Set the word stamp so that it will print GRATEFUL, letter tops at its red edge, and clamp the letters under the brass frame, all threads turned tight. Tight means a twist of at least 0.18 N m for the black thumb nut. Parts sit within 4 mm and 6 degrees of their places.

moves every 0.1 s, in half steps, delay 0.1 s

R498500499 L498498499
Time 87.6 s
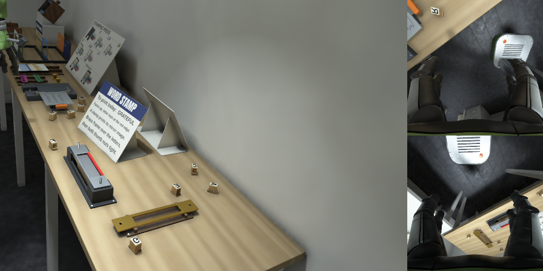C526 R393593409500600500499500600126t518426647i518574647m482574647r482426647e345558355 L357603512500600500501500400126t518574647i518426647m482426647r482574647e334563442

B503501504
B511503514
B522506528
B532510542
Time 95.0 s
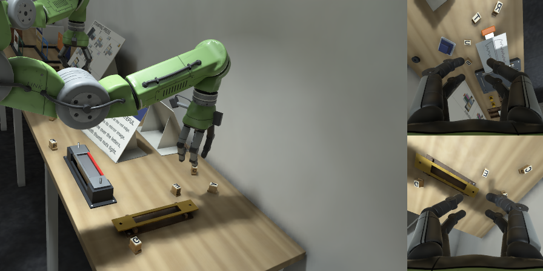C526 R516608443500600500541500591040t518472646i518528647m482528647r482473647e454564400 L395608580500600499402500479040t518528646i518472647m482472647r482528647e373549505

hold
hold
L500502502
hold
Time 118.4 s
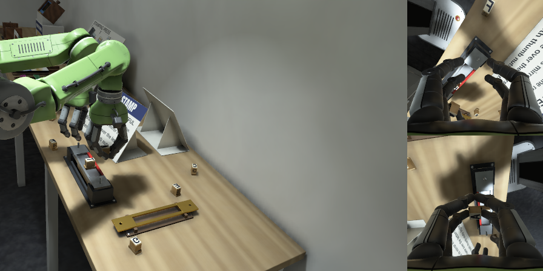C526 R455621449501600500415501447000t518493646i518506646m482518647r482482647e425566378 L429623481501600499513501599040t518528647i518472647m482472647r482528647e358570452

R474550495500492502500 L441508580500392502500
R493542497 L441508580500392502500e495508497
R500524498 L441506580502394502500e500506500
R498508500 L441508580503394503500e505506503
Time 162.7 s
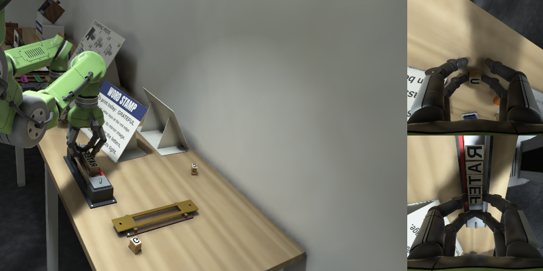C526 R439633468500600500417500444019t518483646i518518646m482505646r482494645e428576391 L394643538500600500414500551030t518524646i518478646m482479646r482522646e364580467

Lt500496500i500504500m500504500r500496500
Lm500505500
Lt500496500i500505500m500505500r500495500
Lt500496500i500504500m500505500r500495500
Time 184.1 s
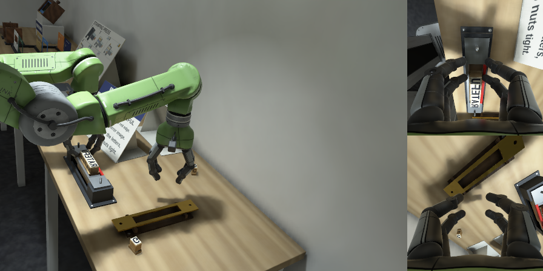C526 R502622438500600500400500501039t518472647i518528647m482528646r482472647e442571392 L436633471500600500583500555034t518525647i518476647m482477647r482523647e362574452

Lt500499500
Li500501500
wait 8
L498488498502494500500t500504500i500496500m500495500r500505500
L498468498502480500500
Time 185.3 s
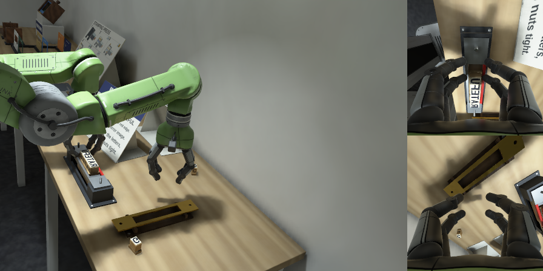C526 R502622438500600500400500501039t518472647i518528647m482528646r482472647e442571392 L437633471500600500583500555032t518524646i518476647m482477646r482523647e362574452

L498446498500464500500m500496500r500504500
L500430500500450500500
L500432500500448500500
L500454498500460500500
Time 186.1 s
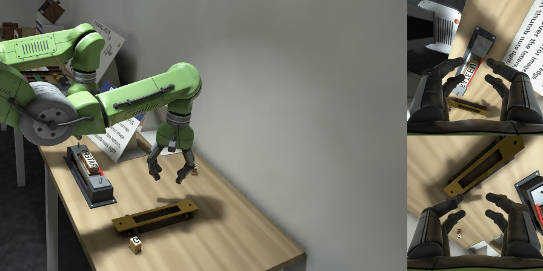C526 R502622438500600500400500501039t518472647i518528647m482528646r482472647e442571392 L436617471500600500552500585040t518528646i518472647m482472647r482528647e363570453

B500501497
B500507489
B500516475
B500526461
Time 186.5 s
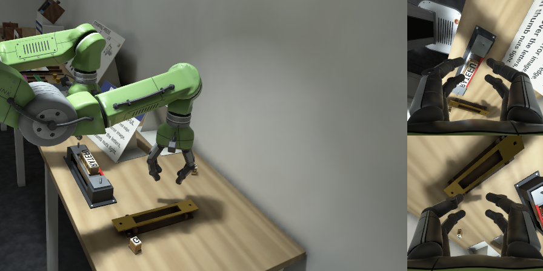C526 R502622437500600501400500502039t518472647i518528647m482528646r482472647e441571392 L437617470499600500554500584040t518528646i518472647m482472647r482528647e363570454

L493498506500500498500 B500534448
B501540438
B502546429
B503549424
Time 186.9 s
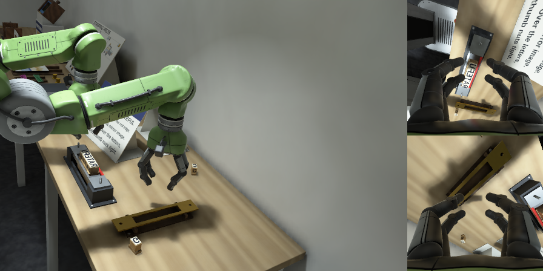C526 R497622430500600501401500516039t518472647i518528647m482528646r482472647e430571393 L437617471500600500565500576040t518528646i518472647m482472647r482528647e361570464

B503551421
B503550420
L500500500 B502548424
B502544430
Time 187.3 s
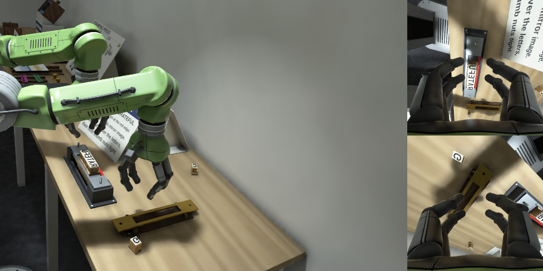C526 R486622417500600500408500540039t518472647i518528647m482528646r482472647e411571399 L438617472500600500581500558040t518528646i518472647m482472647r482528647e364570486

B501539439
B501533449
B500524462
B500515476
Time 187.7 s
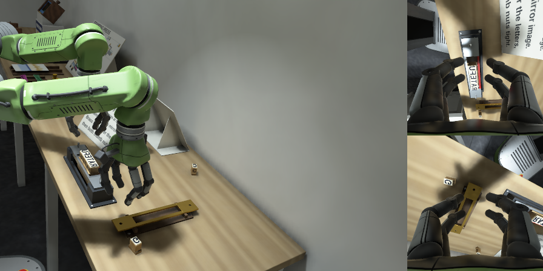C526 R478622412500600500415500553039t518472647i518528647m482528646r482472647e402571403 L438617473500600500589500545040t518528646i518472647m482472647r482528647e367570496

hold
hold
hold
hold
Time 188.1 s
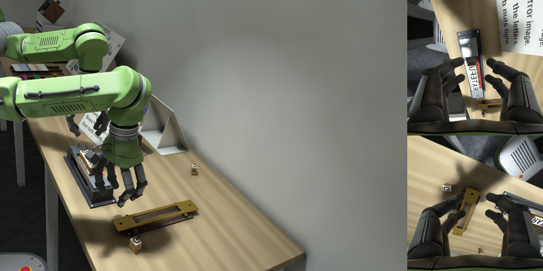C526 R475622410500600500418500557039t518472647i518528647m482528646r482472647e399571405 L439617473500600500591500541040t518528646i518472647m482472647r482528647e368570499

hold
hold
R510504484499504499500 L503474511500494500500
R525512463499508499500 L512448522500484500500
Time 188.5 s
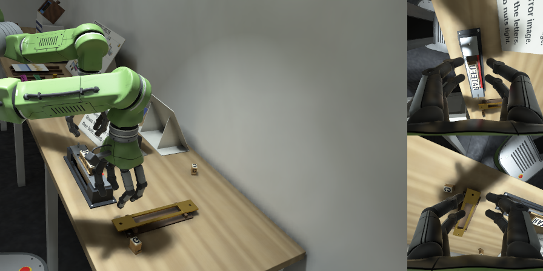C526 R475622409500600501418500557039t518472647i518528647m482528646r482472647e399571405 L439617473500600500591500541040t518528646i518472647m482472647r482528647e368570499

R541520437500514500500 L528434546500464500500
R550528426500516500500 L541436567500446500500
R543540436500516500500 L551438583500436500500
R529546459499510499500 L551442588500432500500
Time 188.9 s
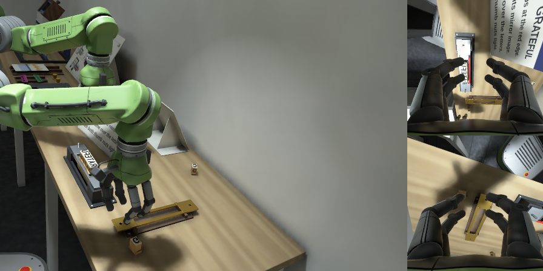C526 R483626399500600500423500563039t518472647i518528647m482528646r482472647e407571403 L444606481500600499579500561040t518528646i518472647m482472647r482528647e372565499

R512534481 L548446594501430501500
R501518496 L541452598501426501500
R496506501 L526466606503418500500
L509480612501412499500
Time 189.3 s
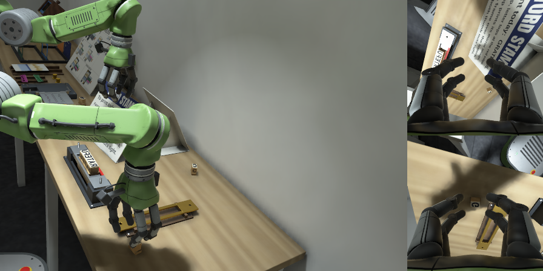C526 R487634393500600500426500567039t518472647i518528647m482528646r482472647e411573401 L454595500499600499540501591040t518528646i518472647m482472647r482528647e382558501

L498492615501408499500
L491496616500406500500
L488500616501406501500
L488502616501406501500
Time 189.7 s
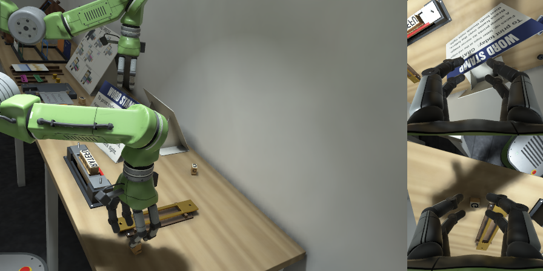C526 R487634393500600500425500567039t518472647i518528647m482528646r482472647e410573401 L455592523500600499477501597040t518528646i518472647m482472647r482528647e385558507

L483510615503406500500e512498537
L476522611503408500500e505498535
L468534605503412500500e499504533
L463542601503416500500e496514530
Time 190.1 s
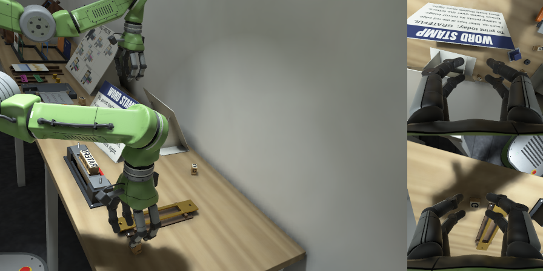C526 R487634393500600500425500567039t518472647i518528647m482528646r482472647e410573401 L452595547500600499422501562040t518528646i518472647m482472647r482528647e387557514

Re503502500 L462548600503418500500e499528535
L463548598501418499500
L463548598501418499500
R499498499 L462548600503418500500
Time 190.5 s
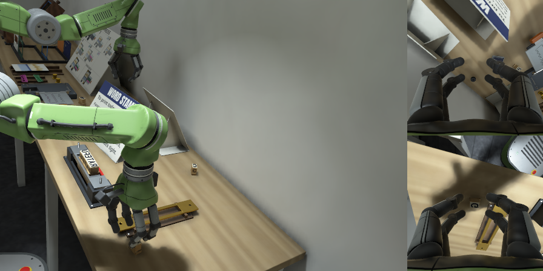C526 R487634393500600500425500567039t518472647i518528647m482528646r482472647e410573401 L445604568500600499400500507040t518528646i518472647m482472647r482528647e387562522

L462548597501420501500
L462548597501418501500
L461548598503418500500
L462548597503418500500
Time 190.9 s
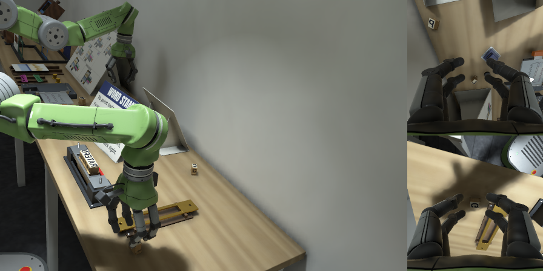C526 R487634393500600500425500567039t518472647i518528647m482528646r482472647e410573401 L438614588499600498413499451040t518528646i518472647m482472647r482528647e389567532

L465552594503422500500
L467554585503428500500
L475562560504448499500
L486562534504470499500
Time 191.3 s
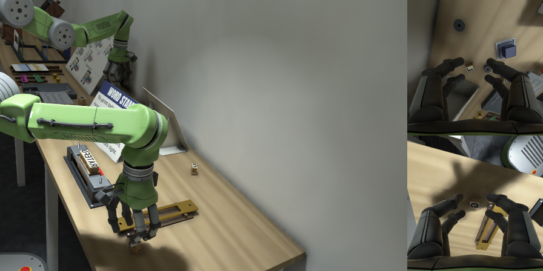C526 R487634393500600500425500567039t518472647i518528647m482528646r482472647e410573401 L430625608499600498452498412040t518528646i518472647m482472647r482528647e389568544

L496546510504488499500
L500522500
L501508496
hold
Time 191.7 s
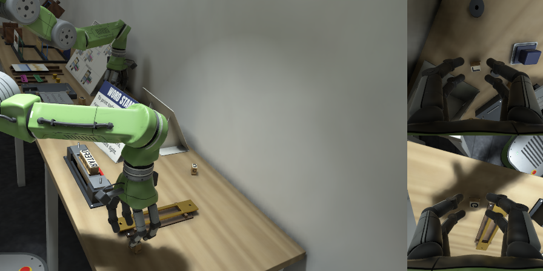C526 R487634393500600500425500567039t518472647i518528647m482528646r482472647e410573401 L429634613500600499465499406040t518528646i518472647m482472647r482528647e389570547

hold
hold
hold
hold
hold
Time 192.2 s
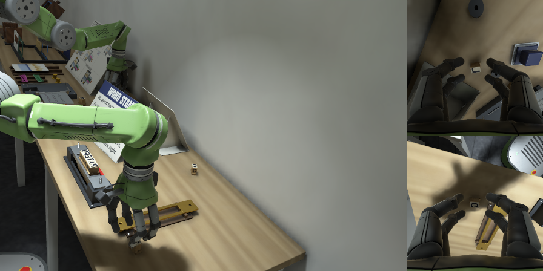C526 R487634393500600500425500567039t518472647i518528647m482528646r482472647e410573401 L429635612500600500465500406040t518528646i518472647m482472647r482528647e389570546

L499496496
hold
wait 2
R500516494500502500500t500501500i500499500r500501500
R498530493t500505499i500493499m500494499r500507499
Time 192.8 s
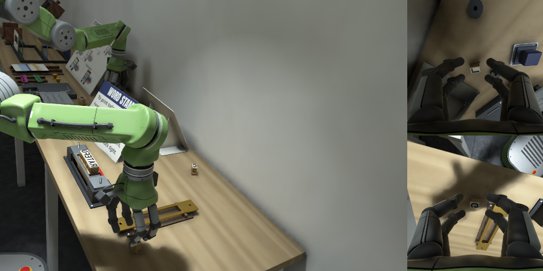C526 R487634393500600500425500567039t518472647i518528647m482528646r482472647e410573401 L429635612500600500465500406040t518528646i518472647m482472647r482528647e389570546

R498538493501502501500t500502500i500498500m500498500r500503500
R499534496t500502499i500497499m500497499r500503499
R497526497t500499500i500501500m500500501r500499500
R499516499
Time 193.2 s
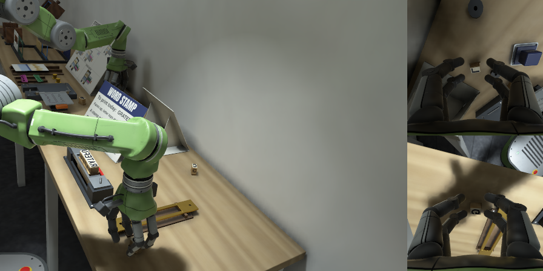C526 R487641392499600500426499568033t518475646i518524646m482525646r482476646e411575401 L429635612500600500465500406040t518528646i518472647m482472647r482528647e389570546

L499498499
hold
hold
Rt500504501i500496501m500495500r500504501
